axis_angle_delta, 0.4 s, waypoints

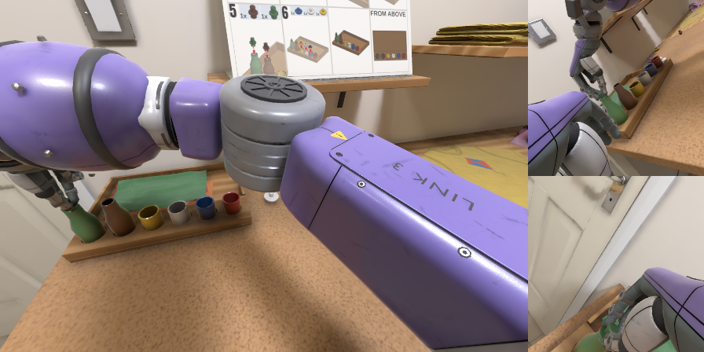R 563 251 130, 3 4 -100, 95 32 4, 3, tips 16 37 124, 24 59 126, 6 53 124, -10 43 56. L 414 389 98, 24 -24 -94, -66 67 -34, 51, tips 15 -14 124, 21 -80 125, 4 -80 125, -13 -81 122. Base. Head -17 36. Camera 215 -26 369, 77 -24 -59, -29 -96 0

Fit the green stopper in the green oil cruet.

right position: 0.0 0.0 -0.3; rotation: 0.18 -0.98 0.00 0.2; gripper: 0.0; thumb: 0.2 1.7 -0.6; index: -0.3 -1.2 -0.4; middle: 0.0 -0.4 -0.2; ring: 0.0 0.0 0.0
left position: 0.0 -0.1 0.0; gripper: 5.1; thumb: 0.0 0.0 0.0; index: 0.0 0.1 0.0; middle: 0.0 0.1 0.0; ring: 0.0 0.1 0.0
base: 0.0 0.0 0.0
